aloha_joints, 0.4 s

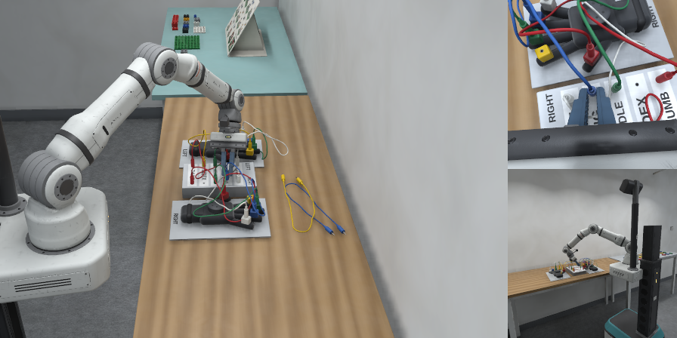R joints -40 58 72 -19 80 155, 534 307 75, -16 -54 -82, -96 28 0, 11. Torso joints 503. Base. Camera 247 -1302 1051, 19 84 -51, 98 -22 1
[-0.699, 1.018, 1.260, -0.324, 1.395, 2.703, 0.10, 0.503, 0.000, 0.000, 0.000]

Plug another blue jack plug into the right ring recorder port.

[-0.699, 1.038, 1.253, -0.324, 1.383, 2.706, 0.00, 0.503, 0.000, 0.000, 0.000]
